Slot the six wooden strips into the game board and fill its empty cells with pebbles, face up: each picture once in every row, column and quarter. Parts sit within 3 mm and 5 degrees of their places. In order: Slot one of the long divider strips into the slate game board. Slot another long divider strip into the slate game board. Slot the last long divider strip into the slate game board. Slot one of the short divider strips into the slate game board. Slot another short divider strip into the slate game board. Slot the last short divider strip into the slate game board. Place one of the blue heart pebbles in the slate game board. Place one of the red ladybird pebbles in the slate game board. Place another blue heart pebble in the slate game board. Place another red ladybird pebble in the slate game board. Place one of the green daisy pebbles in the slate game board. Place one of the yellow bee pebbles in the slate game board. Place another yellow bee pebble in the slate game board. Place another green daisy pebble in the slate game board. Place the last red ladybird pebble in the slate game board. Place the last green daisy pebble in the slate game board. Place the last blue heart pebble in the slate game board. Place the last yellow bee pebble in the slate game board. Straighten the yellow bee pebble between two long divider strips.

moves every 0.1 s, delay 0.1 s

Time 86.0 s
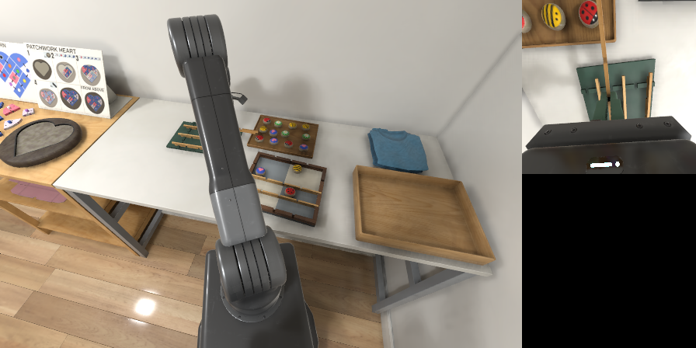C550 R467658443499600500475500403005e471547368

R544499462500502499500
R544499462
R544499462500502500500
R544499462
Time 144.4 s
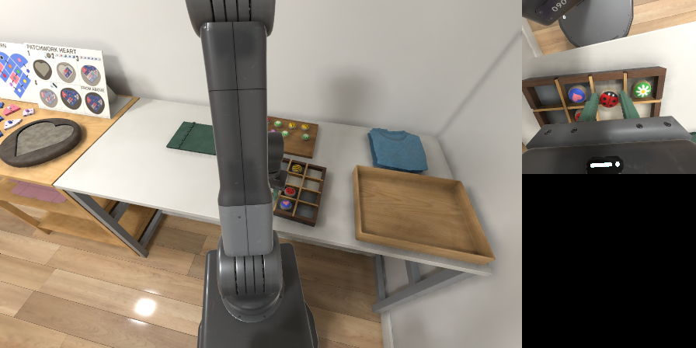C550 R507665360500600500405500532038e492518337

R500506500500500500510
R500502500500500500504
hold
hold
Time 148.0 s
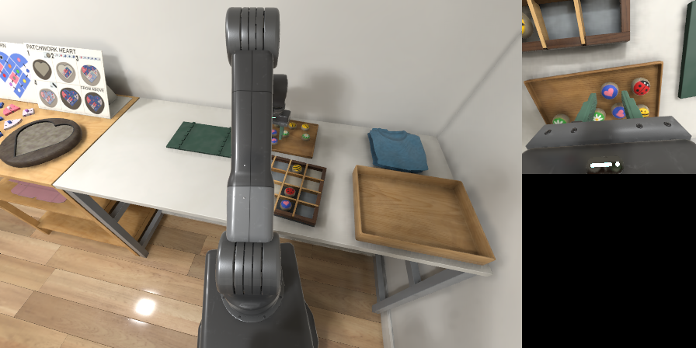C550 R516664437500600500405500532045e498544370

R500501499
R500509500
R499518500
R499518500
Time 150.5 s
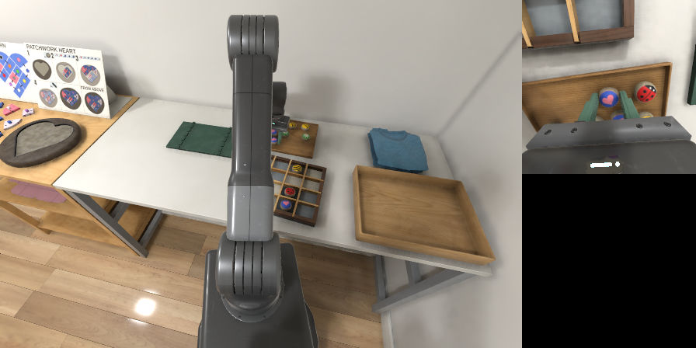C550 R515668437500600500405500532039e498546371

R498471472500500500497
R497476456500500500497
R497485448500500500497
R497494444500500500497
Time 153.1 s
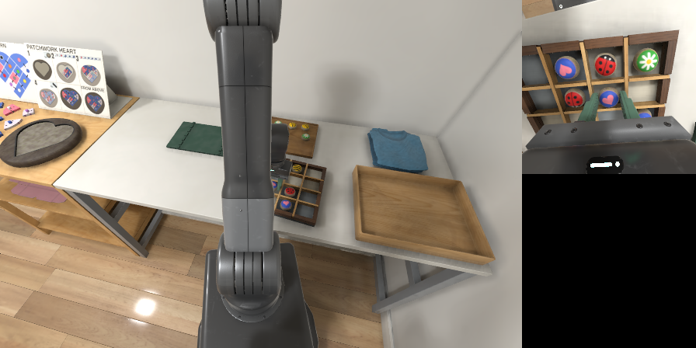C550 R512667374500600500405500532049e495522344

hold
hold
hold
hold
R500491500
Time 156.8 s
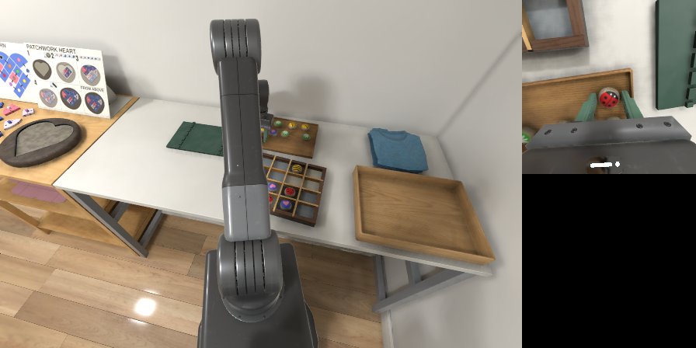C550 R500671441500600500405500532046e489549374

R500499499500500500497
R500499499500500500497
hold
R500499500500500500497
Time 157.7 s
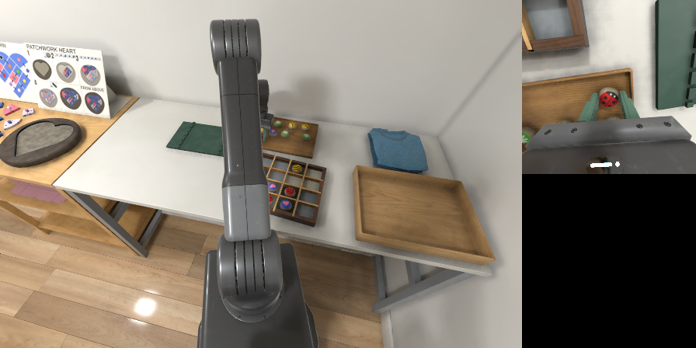C550 R500671441500600500405500532038e489550374

R500499499500500500497
R500499499500500500497
R500500499500500500497
R500499499500500500497
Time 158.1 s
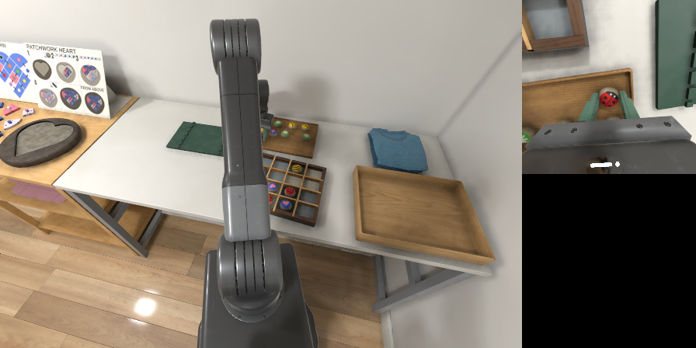C550 R500671441500600500405500532038e489549374

R500498499500500500497
R500490499500500500497
R501480497500500500497
R509473487500500500497
R518471475500500500497
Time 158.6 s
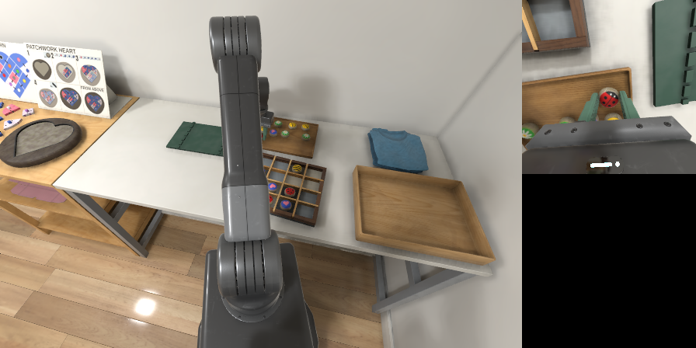C550 R500666441500600500405500532038e490545370

R526478465500500500497
R529488459
R532496457
R532498457
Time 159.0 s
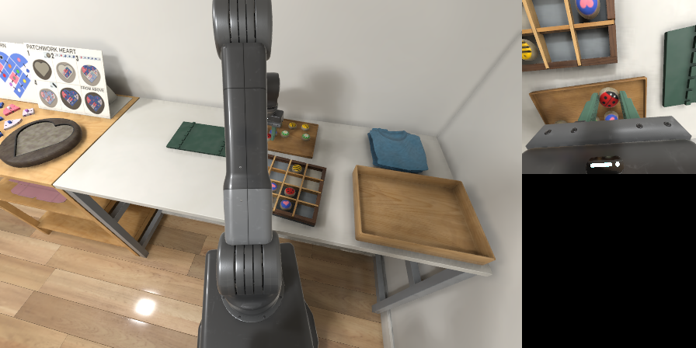C550 R510659428500600500405500532038e494536362

R532499456
R531499456
R531499456
R531499457
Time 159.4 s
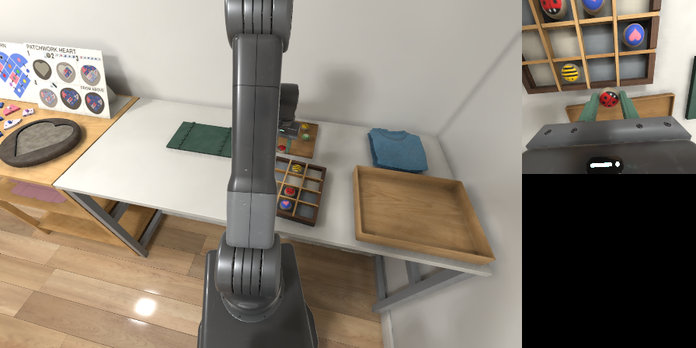C550 R525658407500600500405499532038e503527351

R532499457
R532500456
R531502456
R529504459
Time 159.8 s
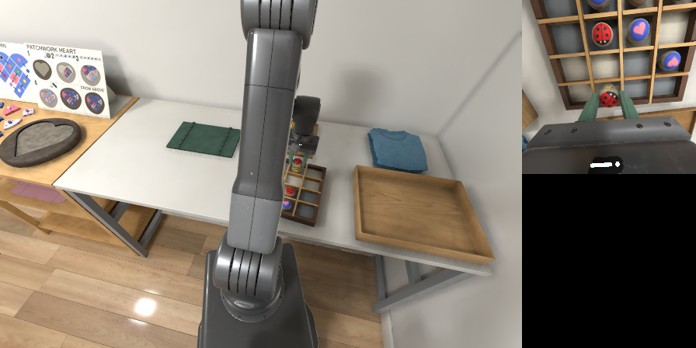C550 R539659389499600500405499532038e511523344

R523508467
R516511478
R507509489
R502505496
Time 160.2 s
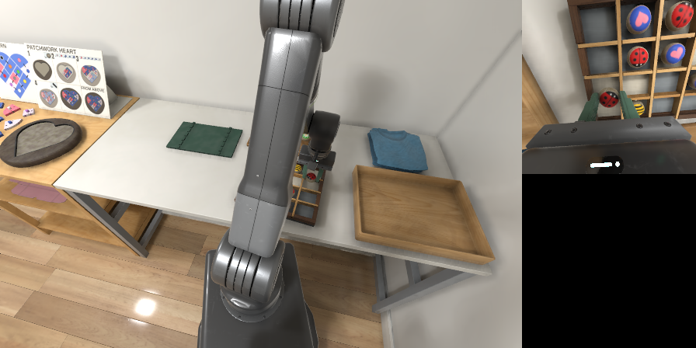C550 R547662377500600500405500532038e516524343

hold
hold
R499499499
hold
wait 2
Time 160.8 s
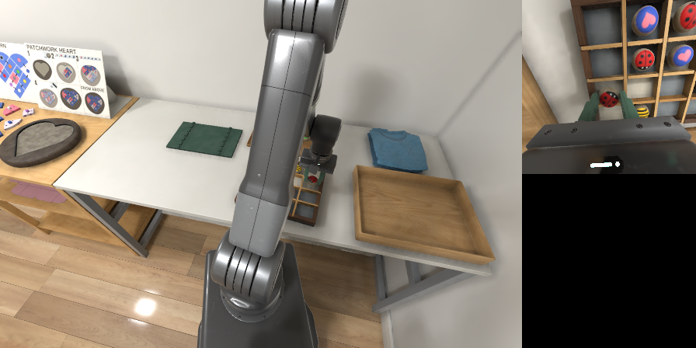C550 R548663377500600500405500532038e517524343

R499505499
R499510499
R499509499
R499505499500500500510
R499502499500500500504
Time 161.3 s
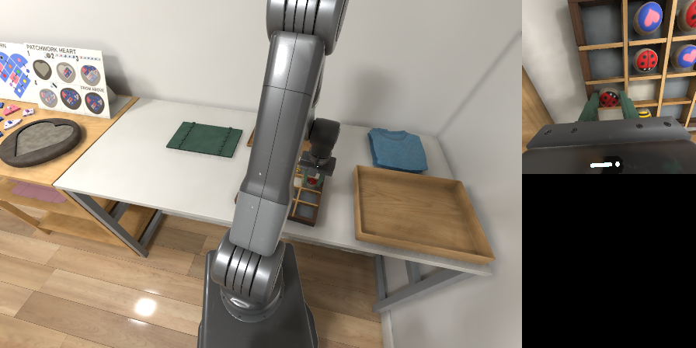C550 R548666377500600500405500532038e518526345

hold
hold
R499499499501500500497
hold
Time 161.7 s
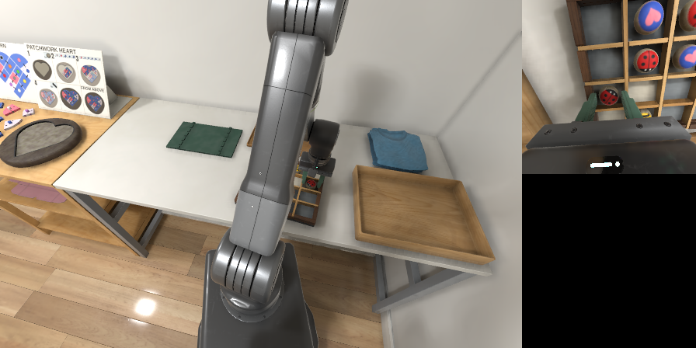C550 R547667377500600500405500532042e518526346

hold
hold
R500499500500500500497
hold
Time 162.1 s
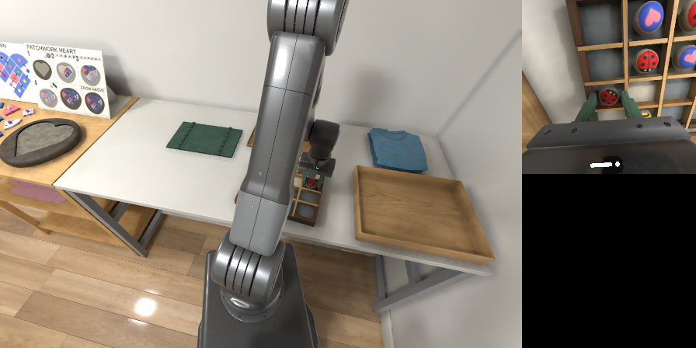C550 R547667376500600500405500532045e518526346

hold
hold
R499490501
R500480506500500500503
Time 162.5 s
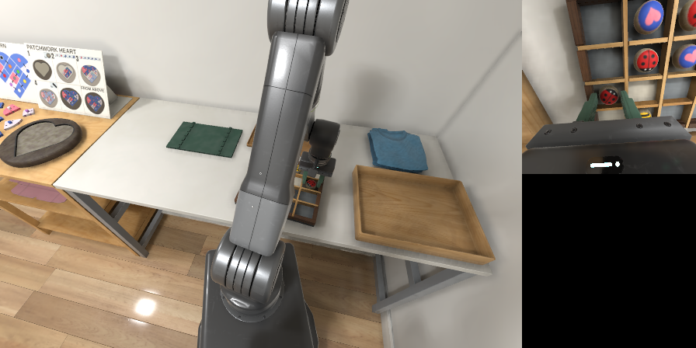C550 R547667377500600500405499532042e517525345

R501479523
R502485542
R503492553
R503496556
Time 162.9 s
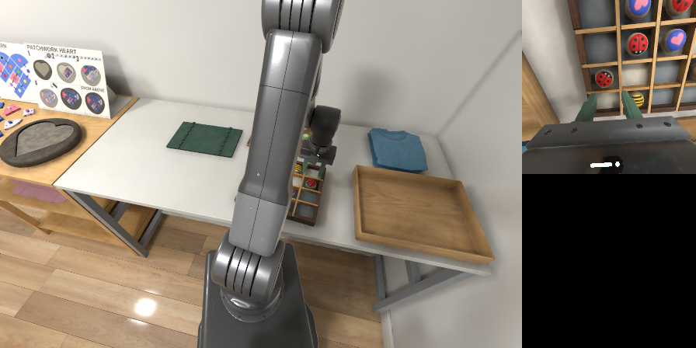C550 R548659390500600500405500532045e516526347

R503499556
R503499556
R503499555
R503500555
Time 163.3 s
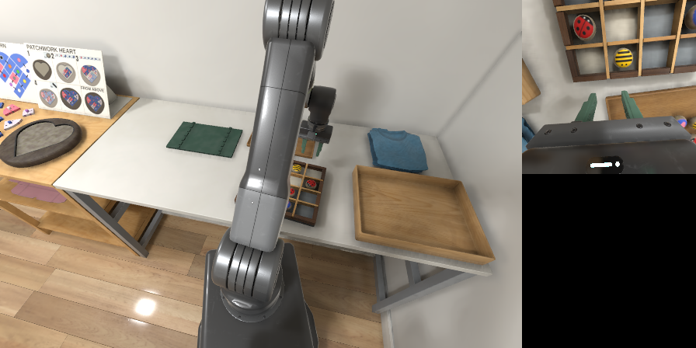C550 R550659411500600500405500532045e516533356

R503502555
R503504553
R502507544
R501510531
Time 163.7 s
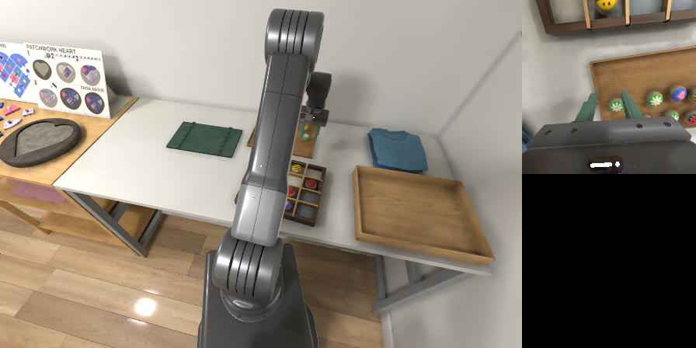C550 R551660434499600500405500532045e517546369

R500509516
R500505505
hold
hold
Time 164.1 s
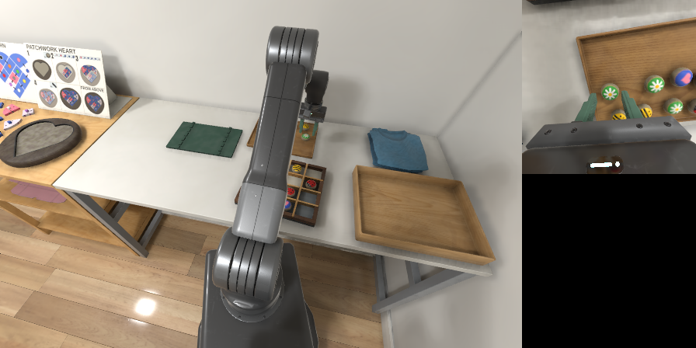C550 R552664443499600500405500532045e517553374

hold
hold
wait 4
R498508500
R498518502
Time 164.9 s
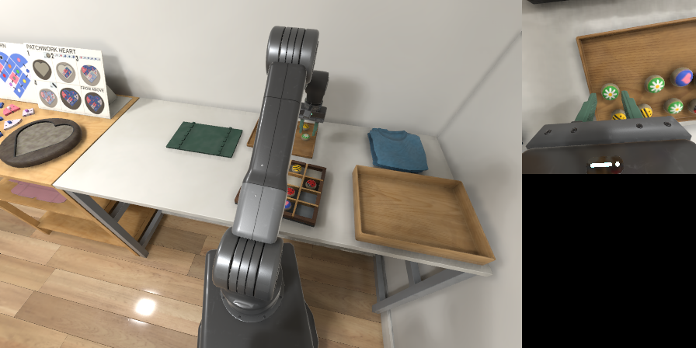C550 R552665443500600500405499532045e517554375

R498519501
R499512500
hold
hold
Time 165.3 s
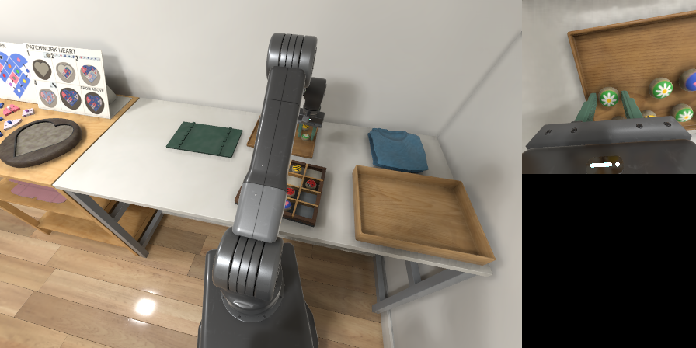C550 R551671444500600500405499532045e518557377

R499499499500500499497
R499500499500500499497
R499499499500500500500
R500499499500500500497
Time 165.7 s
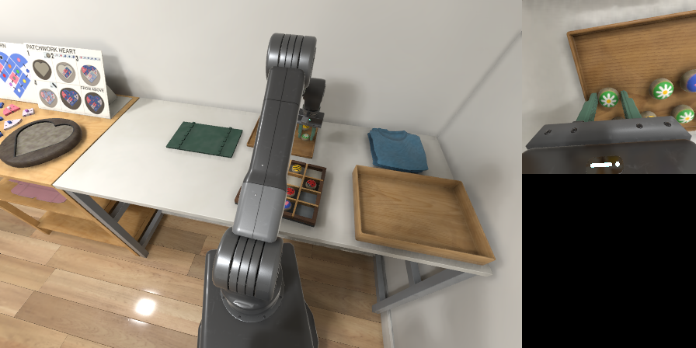C550 R551671444500600500405500532042e518557377

hold
R499499499500500500497
hold
R499499499500500500497
R499499499500500500497
R499499499500500500497
R499499499500500500497
R500499499500500500497
R500499499500500500497
R499499499501500500497
R499499499501500500497
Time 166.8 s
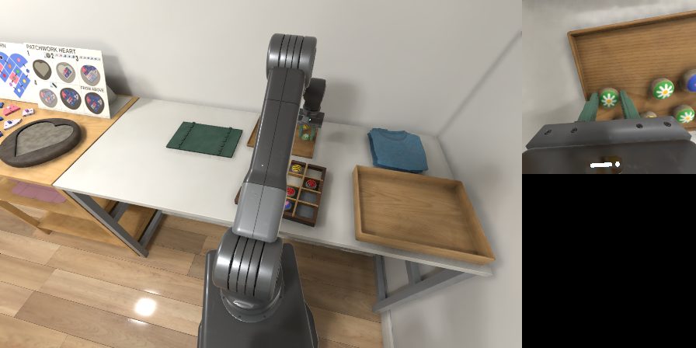C550 R551671444500600500405500532039e518557377

R499494499500500500497
R500484499500500500497
R499475491500500500497
R497470476500500500497
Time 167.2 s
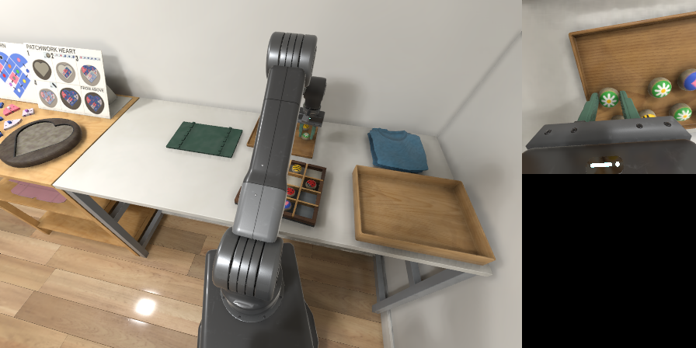C550 R551668444500600500405500532039e517556376

R495474462500500500497
R494483452
R493492447
R493497446
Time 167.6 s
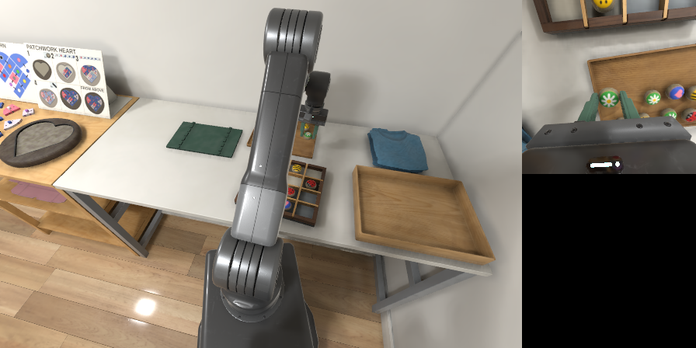C550 R550659430500600501405500532039e516542365

R494499446
R494499446
R494499446
R494499446
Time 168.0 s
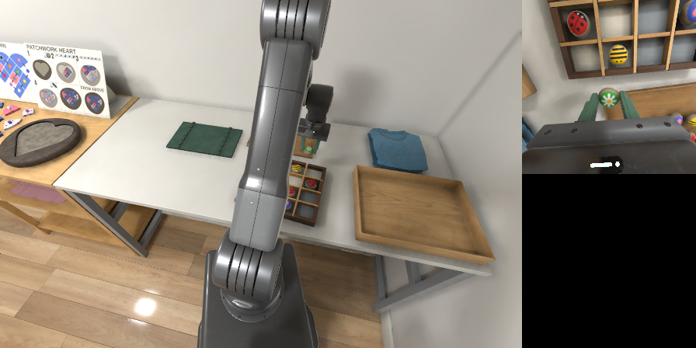C550 R547658404500600501405500532039e514529351

R494499445
R493499445
R493501446
R494503447
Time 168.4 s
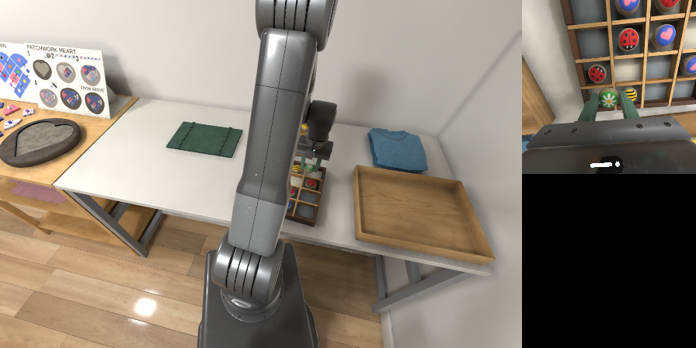C550 R545658381500600501405500532039e513521340

R495506453
R496510465
R497510479
R498507492500500500497
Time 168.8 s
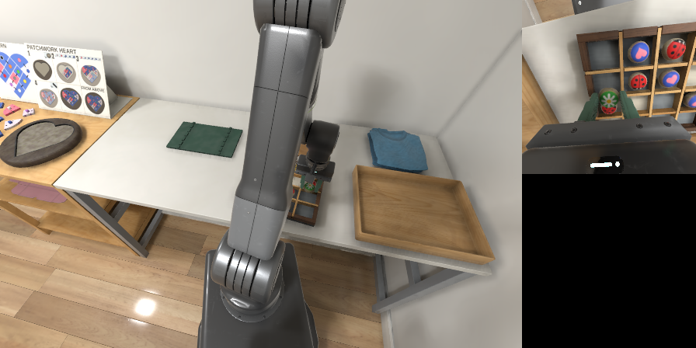C550 R543662364500600500405500532039e514520336

R499503498500500500497
R500501500499500500497
R500500500500500500497
R499499500500500500497
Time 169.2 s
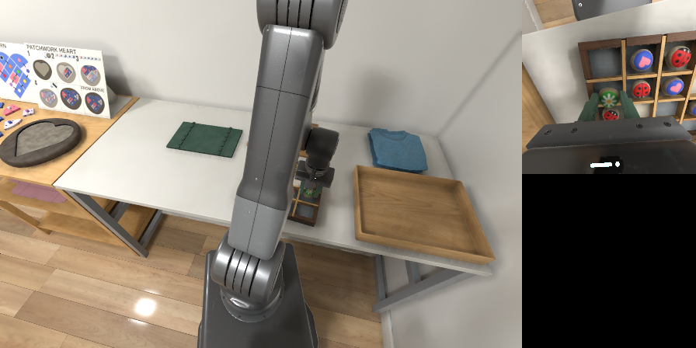C550 R543663363500600500405500532039e515520337

R499499499500500499497
R500499499500500499497
hold
hold
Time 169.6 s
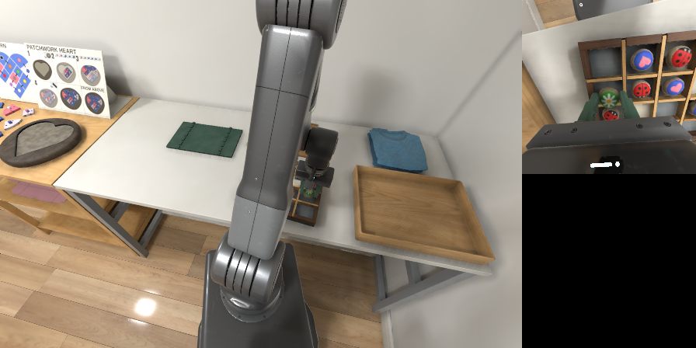C550 R543663363500600500405500532039e514520337

R499500500500500500497
R499500500500500500497
R499502499500500500497
R499507499500500500497
R499510499
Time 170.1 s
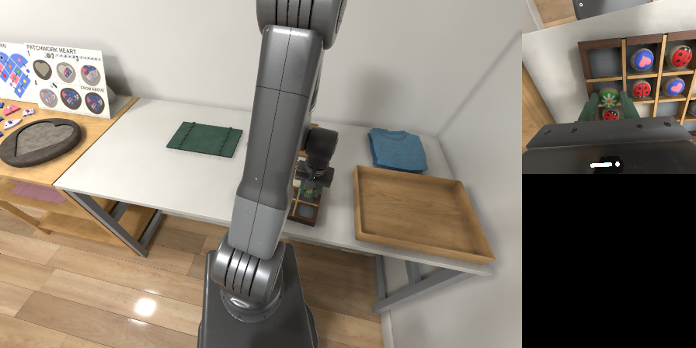C550 R543664363500600500405500532039e515520337

R500508499
R500504499500500500504
hold
hold
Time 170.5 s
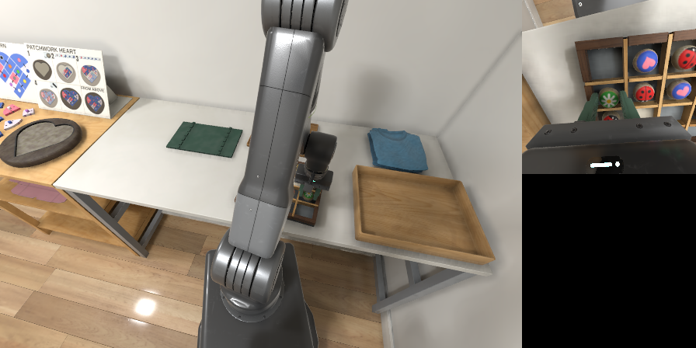C550 R543667363500600500405500532039e516523341

hold
R499499499
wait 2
R499490501
R499480506500500500503
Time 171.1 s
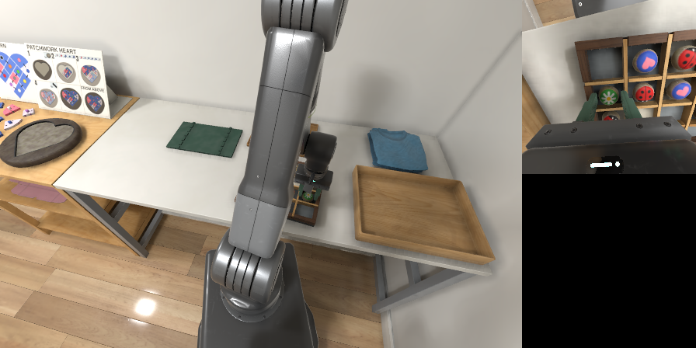C550 R542667363500600500405500532043e515522339

R499478522
R498483540
R498490552
R497495555
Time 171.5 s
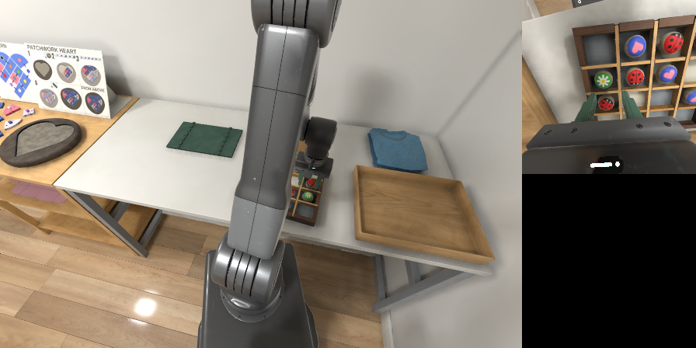C550 R542658375500600500405500532046e512521340

R497499555
R497500555
R497500555
R498499555
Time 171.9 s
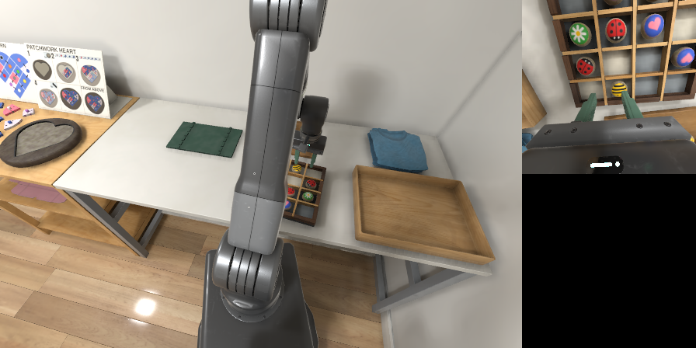C550 R541658399500600499405500532046e511528351

R498499555
R497499555
R497499555
R497499554
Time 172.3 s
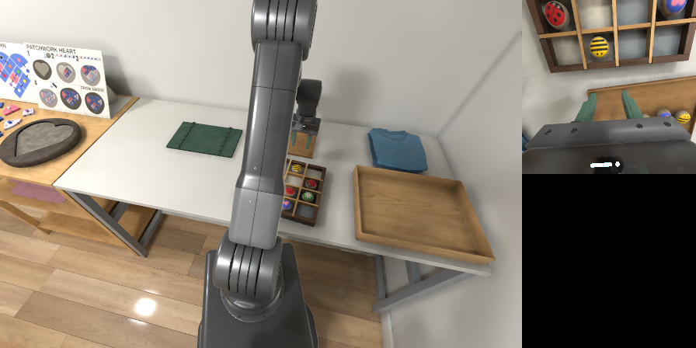C550 R540658423500600499405500532046e510538363

R498500554
R497500555
R497502555
R498505552
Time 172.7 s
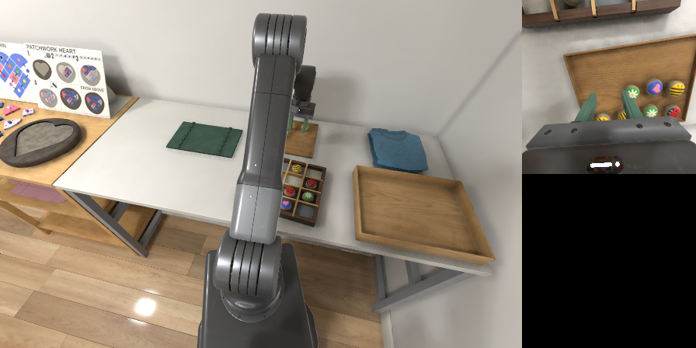C550 R539658447500600499405500532046e510553376

R498509542
R498512529
R499510514
R500505504
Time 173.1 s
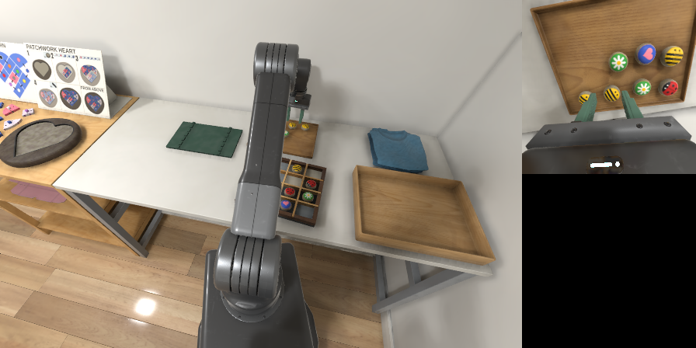C550 R539662462500600499405500532046e510565383

hold
R499500499501500500500
hold
hold
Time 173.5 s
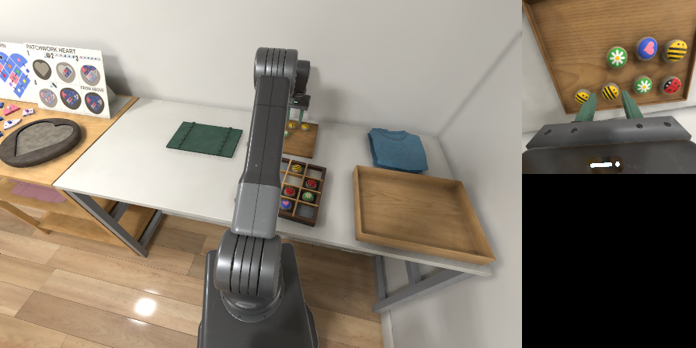C550 R539664463500600500405500532046e510566384

R499508501
R498518502
R498519501
R499511499
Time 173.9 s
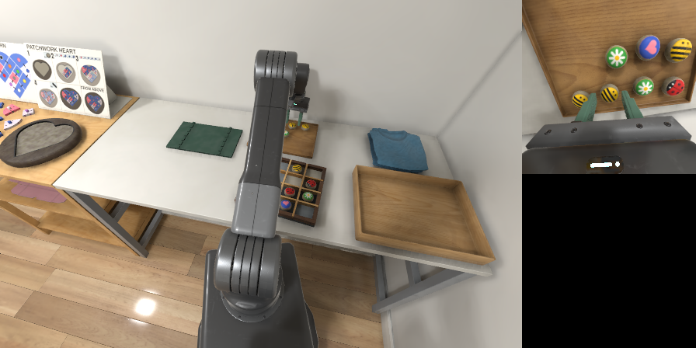C550 R539668464500600500405500532046e510569385

R500504498
hold
hold
R499499500500500500497
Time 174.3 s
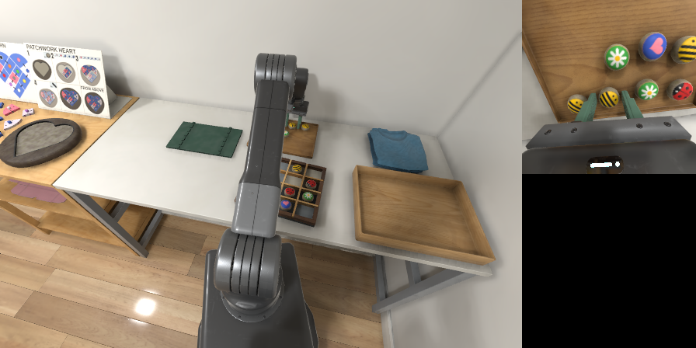C550 R538671464500600500405500532046e510570386

R499499500500500500497
R499499499
R499499498500500500497
R500499499500500500497
